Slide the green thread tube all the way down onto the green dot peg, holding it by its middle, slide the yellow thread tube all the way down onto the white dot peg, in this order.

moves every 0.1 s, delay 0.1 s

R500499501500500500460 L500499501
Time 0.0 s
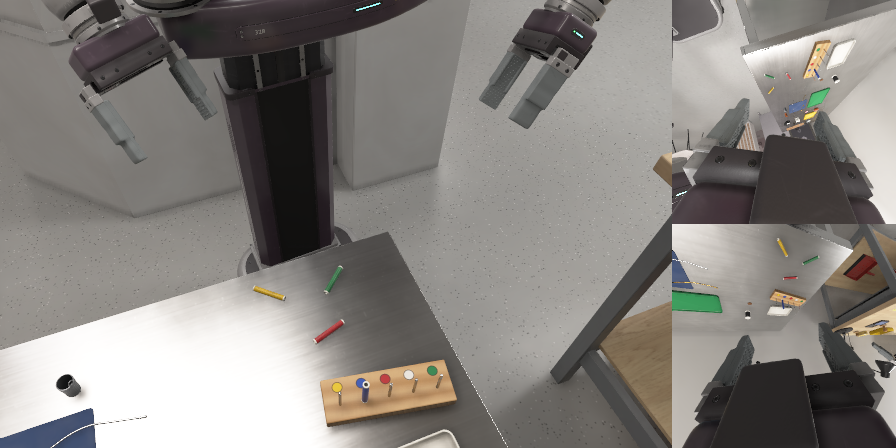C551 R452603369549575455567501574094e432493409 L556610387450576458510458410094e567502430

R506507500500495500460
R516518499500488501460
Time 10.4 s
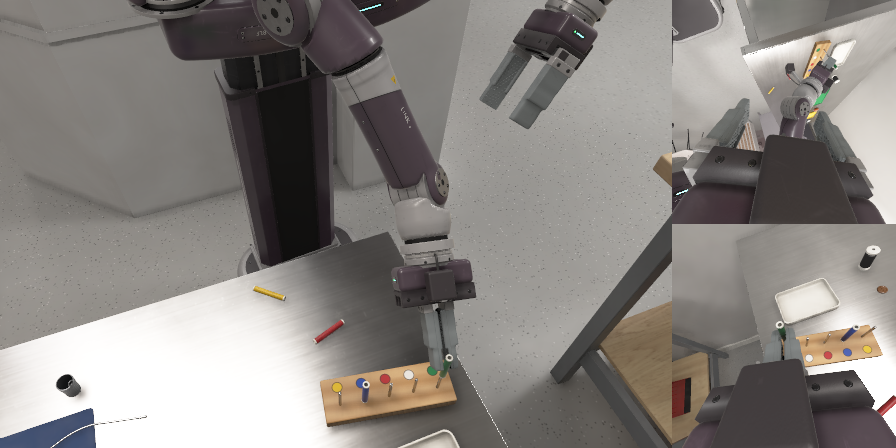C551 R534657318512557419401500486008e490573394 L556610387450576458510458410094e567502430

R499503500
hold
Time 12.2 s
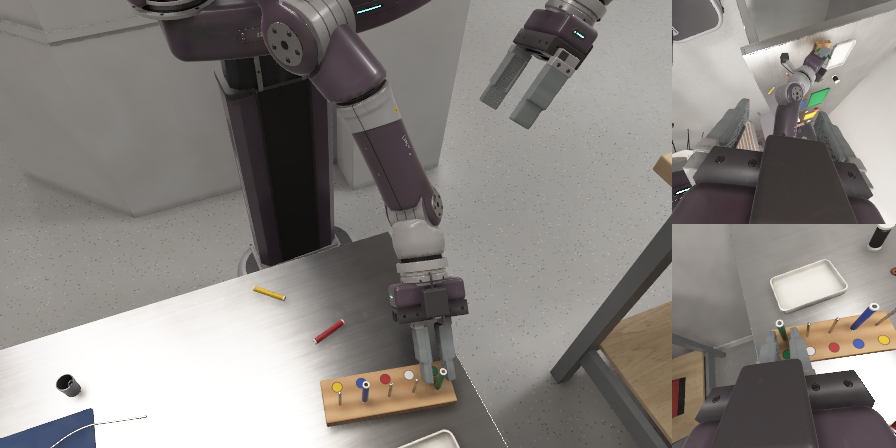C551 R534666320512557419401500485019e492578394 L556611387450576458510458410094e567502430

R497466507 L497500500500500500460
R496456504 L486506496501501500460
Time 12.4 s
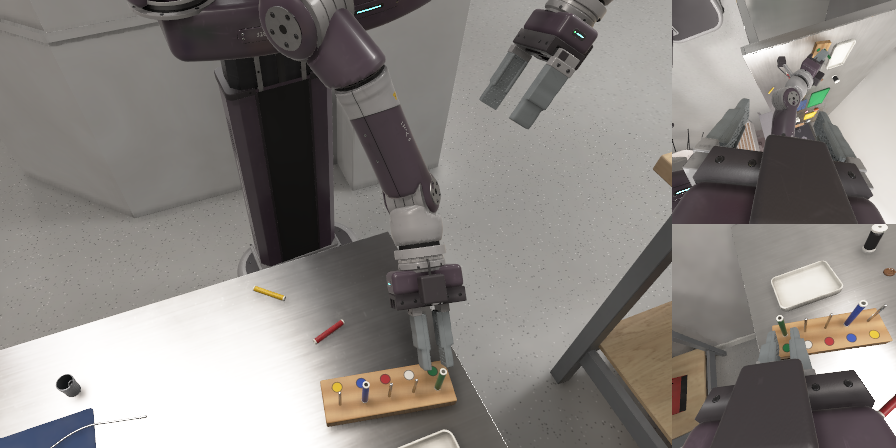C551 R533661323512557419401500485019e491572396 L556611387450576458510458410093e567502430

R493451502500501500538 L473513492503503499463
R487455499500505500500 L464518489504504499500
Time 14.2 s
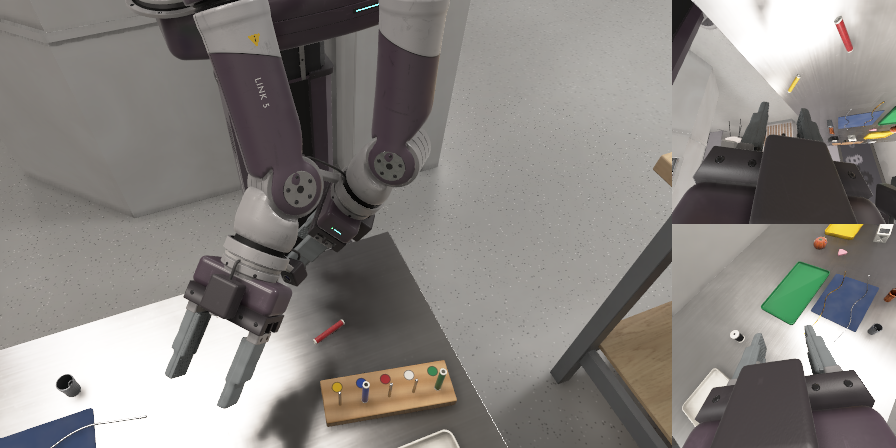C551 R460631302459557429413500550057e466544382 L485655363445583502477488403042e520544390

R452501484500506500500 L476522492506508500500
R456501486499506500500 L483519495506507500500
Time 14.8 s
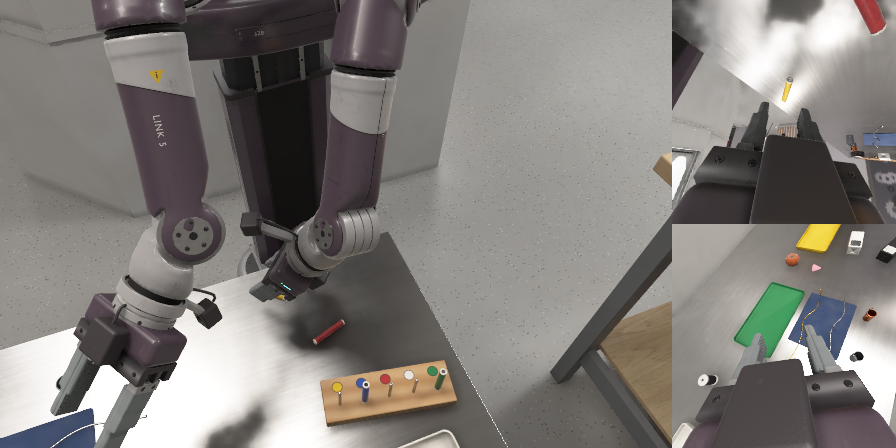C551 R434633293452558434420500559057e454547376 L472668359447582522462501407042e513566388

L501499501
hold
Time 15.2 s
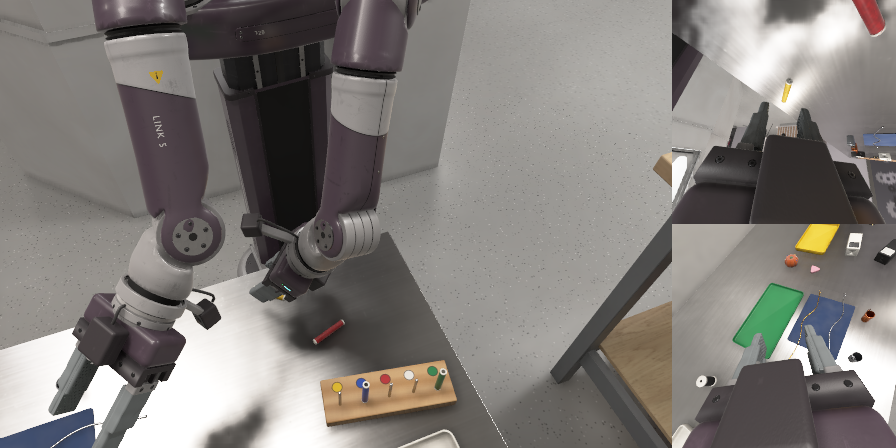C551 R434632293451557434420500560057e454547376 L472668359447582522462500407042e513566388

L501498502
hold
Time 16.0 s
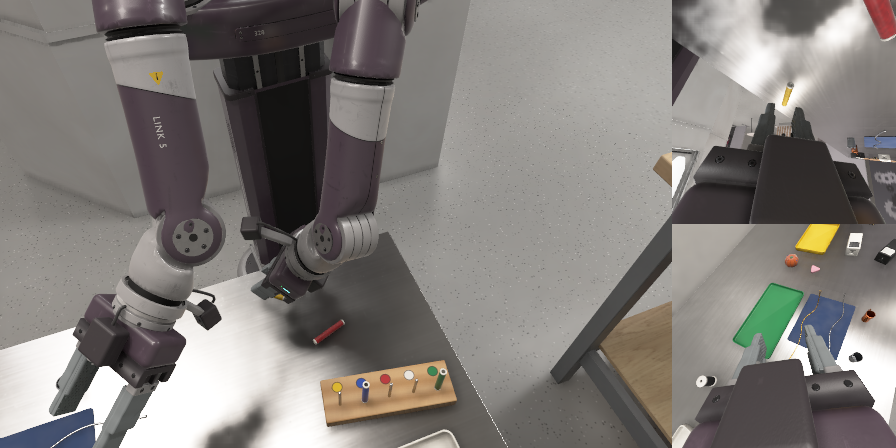C551 R434632293451557434420500560057e455547376 L471672360446582521463500407026e512571389

L499508502
L500504501
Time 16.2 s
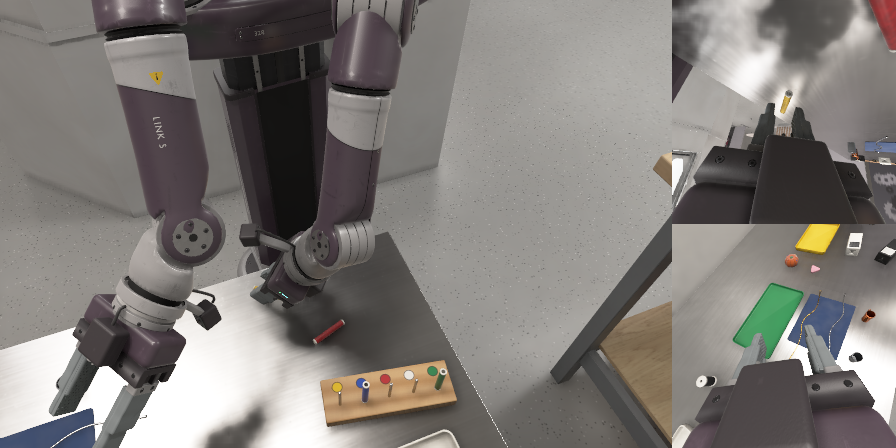C551 R434632293451557434420500560057e455547376 L470675360447582521464500407026e512573389

hold
R501499502
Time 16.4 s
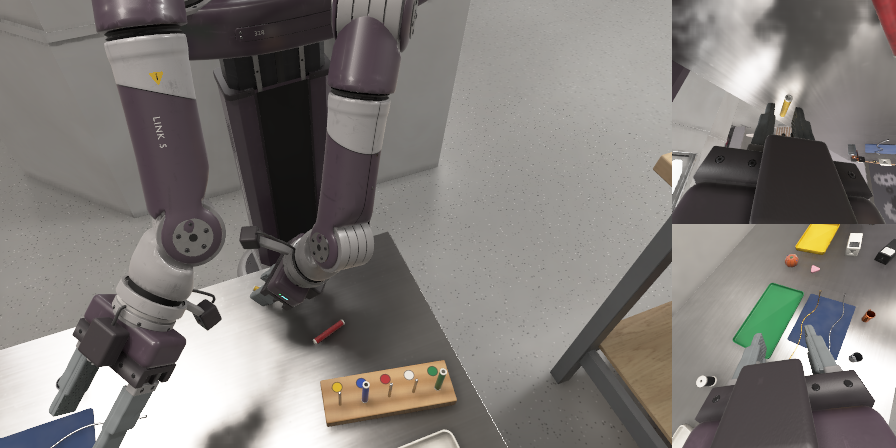C551 R434632293451557434420500560057e455547376 L470675360446582521464500407026e512574389

hold
L500500502500500500474
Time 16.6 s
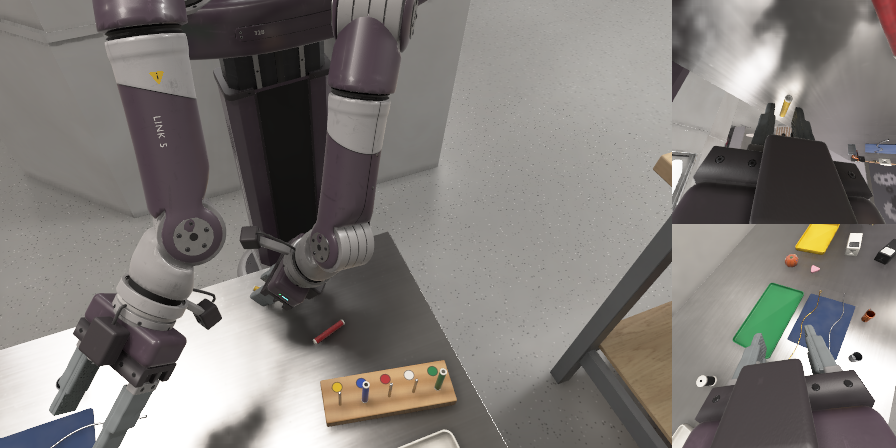C551 R434633293451557434420500560057e455547376 L470675360446582521464500407026e512574389

hold
hold
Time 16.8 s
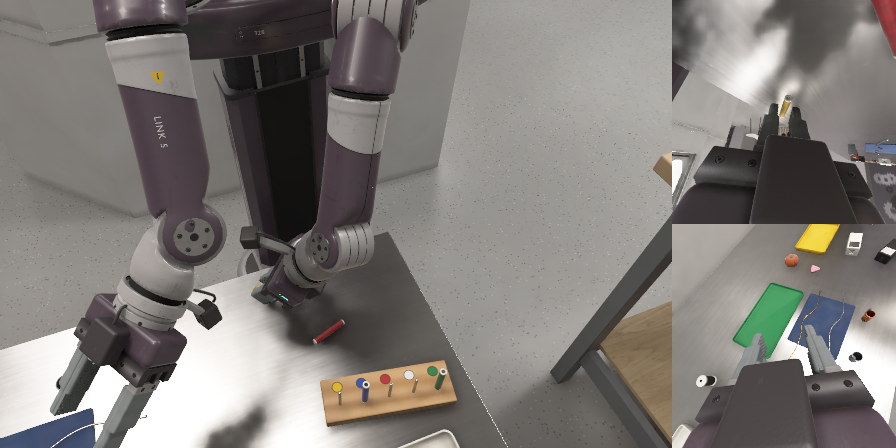C551 R434633293451557434420500560057e455547376 L470676360446582521464500407008e512574389

L501500502
hold
hold
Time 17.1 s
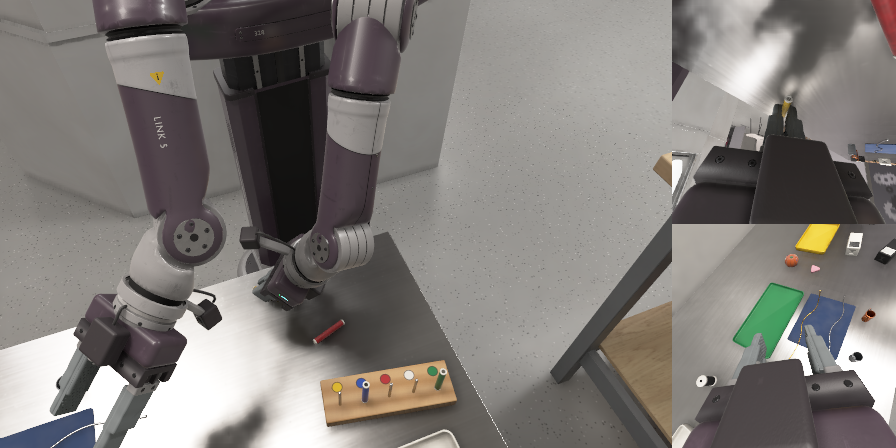C551 R434633293451557434420500560057e455547376 L470676360446582521464500407008e512574389

hold
L503492500496502496500
L506484499492504492500
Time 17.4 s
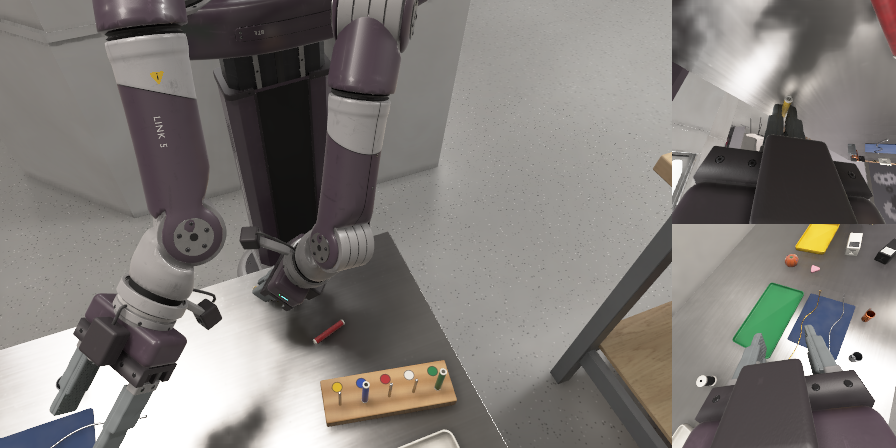C551 R434633293451557434420500560057e455547376 L471675360447582521463500407008e511571389

L509480496490506489500
L512483494490506488500
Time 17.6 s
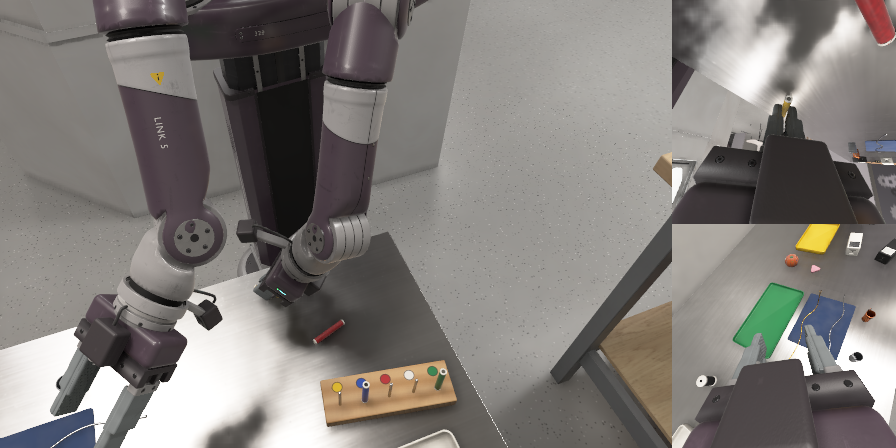C551 R434633293451557434420500560057e455547376 L472672359453587516460496408008e509563389

L515484490489507487500
L518485488488507487500
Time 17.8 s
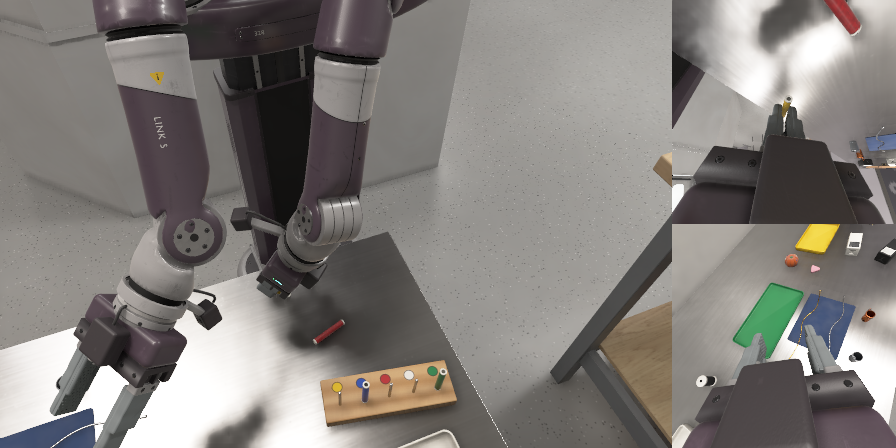C551 R434633293451557434420500560057e455547376 L474669357459591513457493410008e509560389

L521485486488507487500
L522485485488507487500
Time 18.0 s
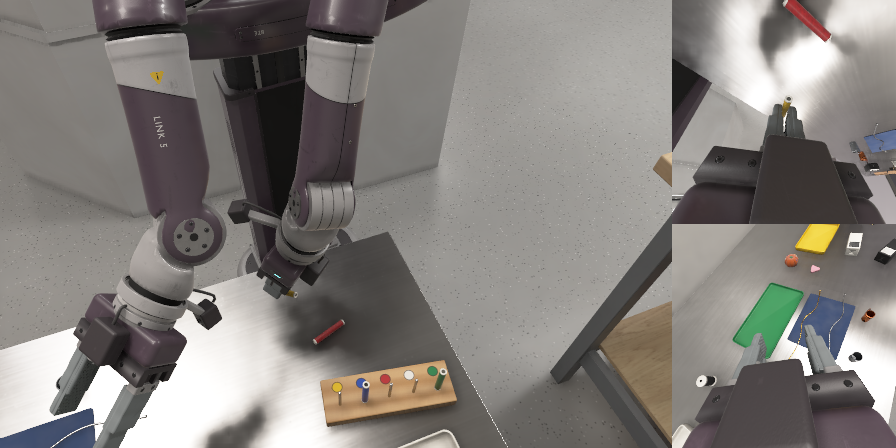C551 R434633293451557434420500560057e455547376 L477666355468595506451489413008e507555390

L524485484488507487500
L526486482488506487500
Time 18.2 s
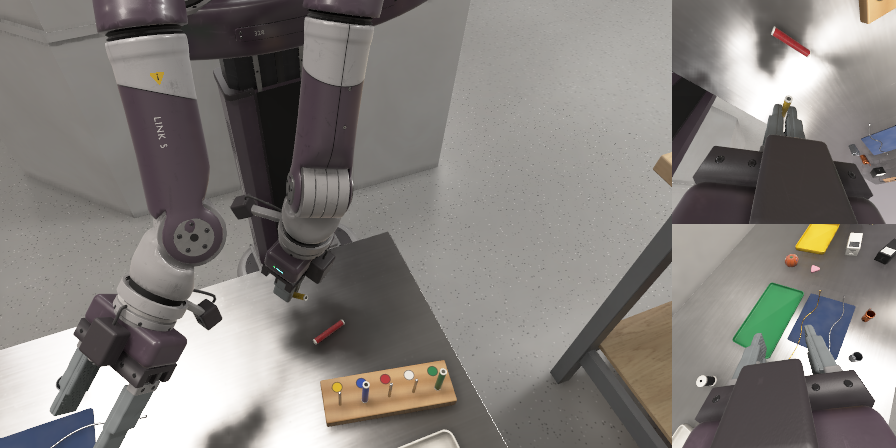C551 R434633293451557434420500560057e455547376 L483662350479598497444486418008e507548391

L527487481488506487500
L528487480488506486500
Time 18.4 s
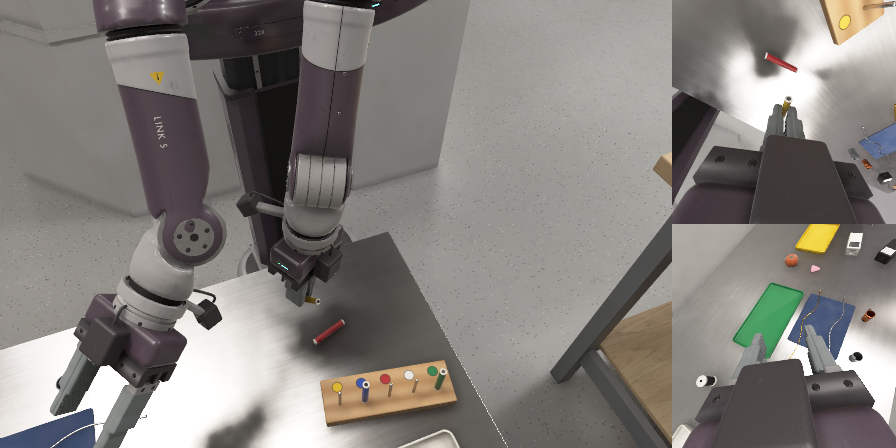C551 R434633293451557434420500560057e455547376 L487660347486599492441485421008e507547391

L529487479487507486500
L529488479487507487500
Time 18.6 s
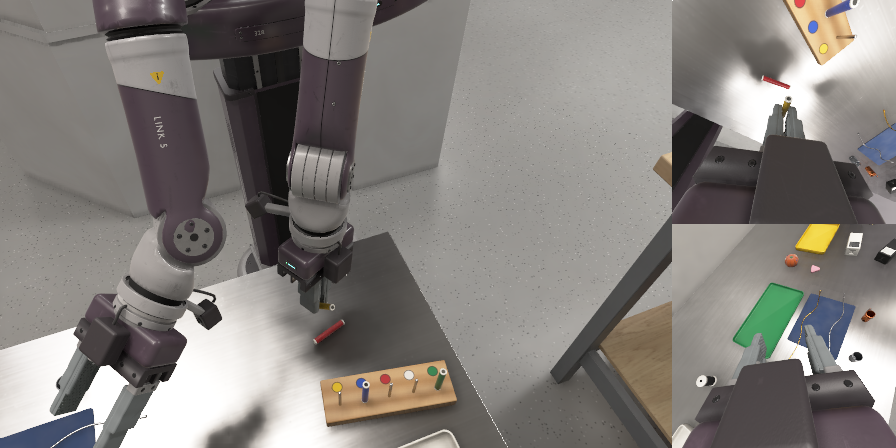C551 R434633293451557434420500560057e455547376 L493658343495599484436484425008e508544391

L529489479488506487500
L529489479488506487500
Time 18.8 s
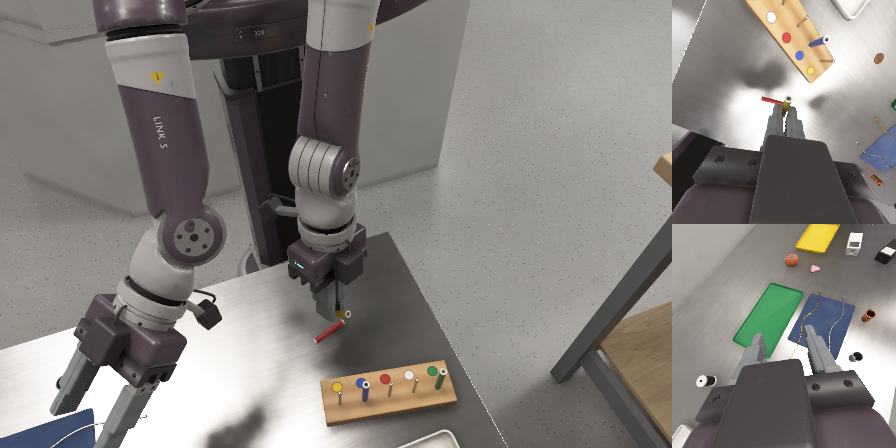C551 R434633293451557434420500560057e455547376 L501655337504596473429484432008e509542391

L527490479487506487500
L526491479487507487500
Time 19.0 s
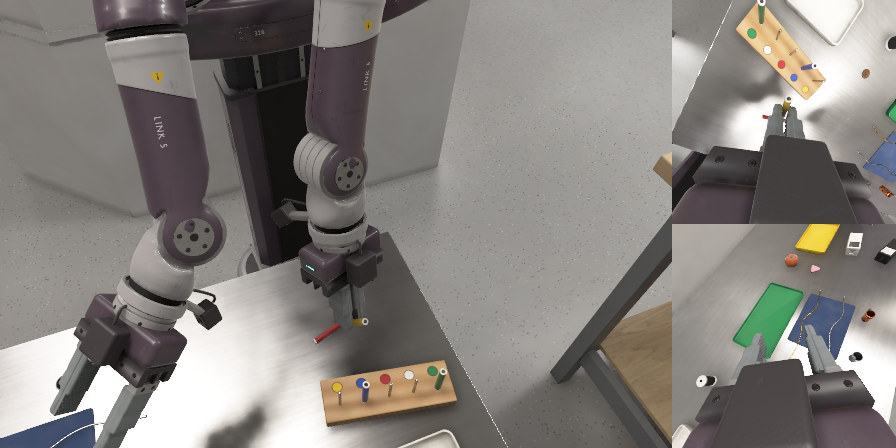C551 R434633293451557434420500560057e455547376 L505654333510594467426485435008e510543392

L525492480487507487500
L524493482487506487500e504512503
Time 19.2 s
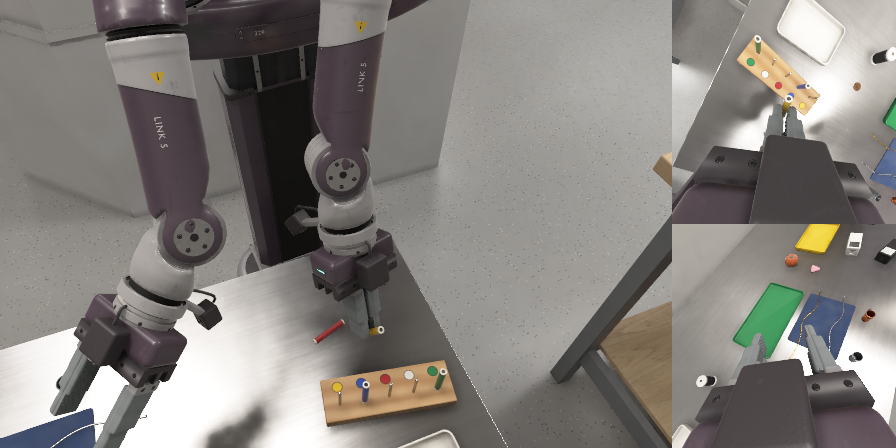C551 R434633293451557434420500560057e455547376 L512652328518588455420487442008e512545393

L523495484487506487500
L520496485487507488500
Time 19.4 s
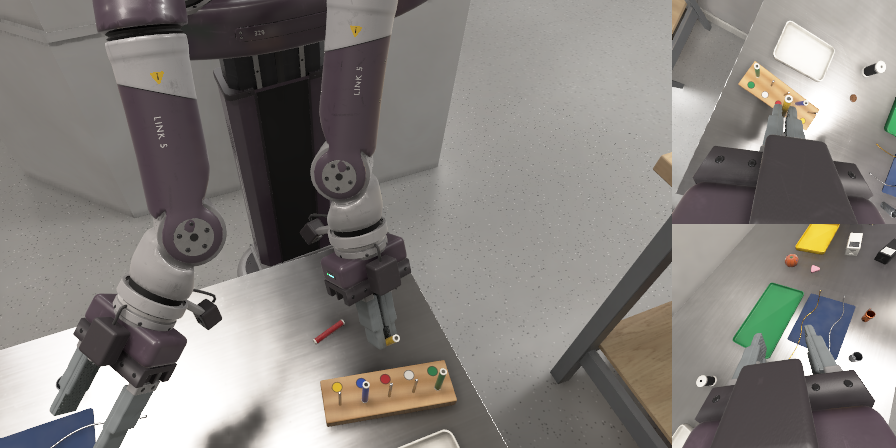C551 R434632293451557434420500560057e455547376 L517651324523582447416489447008e513548394

L517497487487507488500
L514499490487507487500
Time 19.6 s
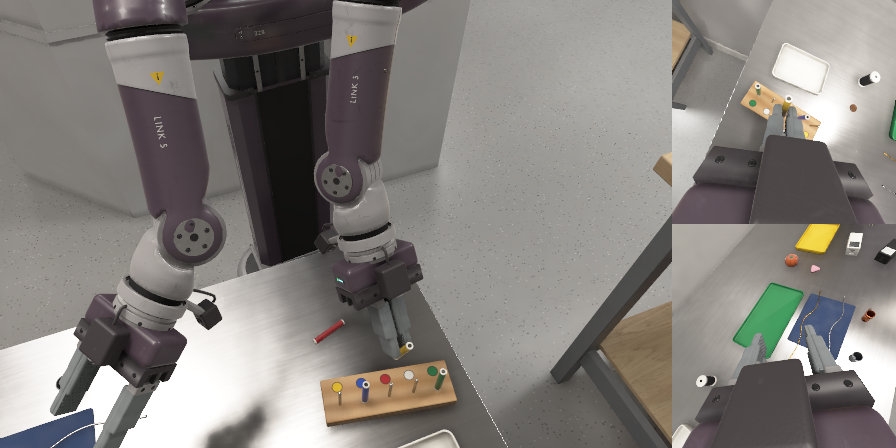C551 R434633293451557434420500560057e455547376 L521651320527574439413492452008e514552395

L512501492488506488500
L508503495489505490500
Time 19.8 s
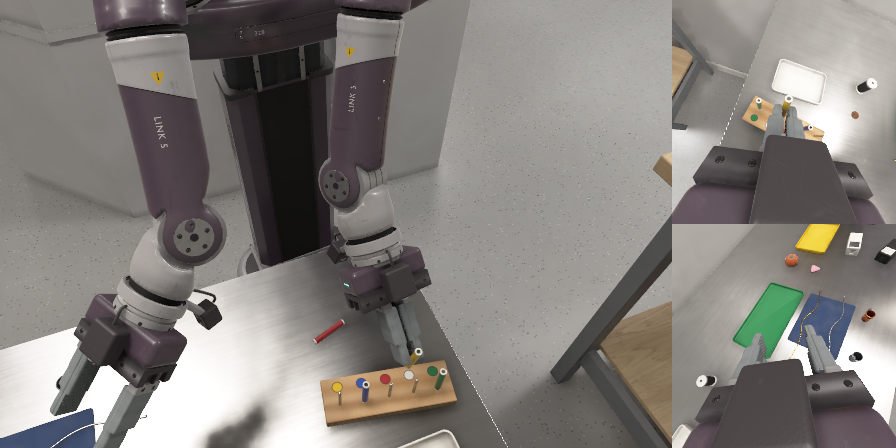C551 R434633293451557434420500560057e455547376 L524651318531566431410497457008e514556396

L505502498493503494500
hold
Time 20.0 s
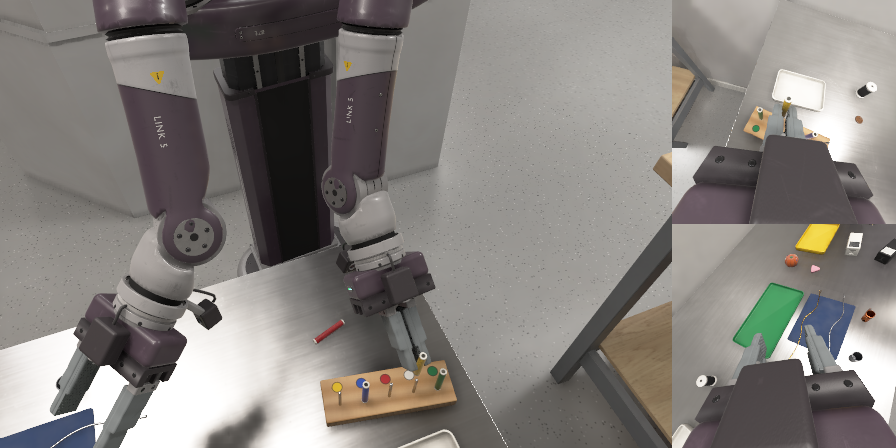C551 R434633293451557434420500560057e455547376 L525652317532560427409499459008e514558396

L501499502
hold
